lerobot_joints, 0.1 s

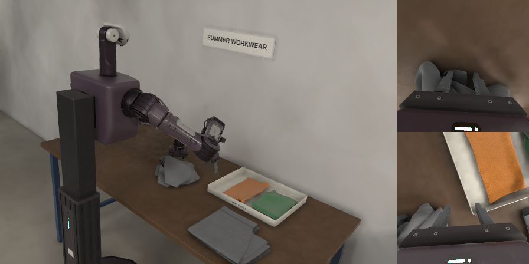R joints 43 45 -50 91 -81 -43 135, 525 -258 916, 25 -8 -97, -29 -96 0, 60. L joints 47 -3 -43 38 -67 -59 -54, 545 8 818, 0 0 -100, 47 -88 1, 48. Torso joints 833. Base. Camera -802 -1220 1757, 72 59 -36, 65 -75 8
{"right_j1.pos": 42.7, "right_j2.pos": 45.0, "right_j3.pos": -50.0, "right_j4.pos": 91.3, "right_j5.pos": -80.7, "right_j6.pos": -42.8, "right_j7.pos": 134.9, "right_grip.pos": 54, "left_j1.pos": 47.2, "left_j2.pos": -3.0, "left_j3.pos": -43.4, "left_j4.pos": 37.7, "left_j5.pos": -66.7, "left_j6.pos": -58.7, "left_j7.pos": -54.1, "left_grip.pos": 44, "t1.pos": 832.7, "forward.pos": 0.0, "left.pos": 0.0, "turn_left.pos": 0.0}

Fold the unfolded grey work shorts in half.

{"right_j1.pos": 42.7, "right_j2.pos": 45.0, "right_j3.pos": -50.0, "right_j4.pos": 91.3, "right_j5.pos": -80.7, "right_j6.pos": -42.8, "right_j7.pos": 134.8, "right_grip.pos": 54, "left_j1.pos": 47.2, "left_j2.pos": -3.1, "left_j3.pos": -43.6, "left_j4.pos": 37.3, "left_j5.pos": -66.2, "left_j6.pos": -58.4, "left_j7.pos": -54.5, "left_grip.pos": 44, "t1.pos": 832.7, "forward.pos": 0.0, "left.pos": 0.0, "turn_left.pos": 0.0}
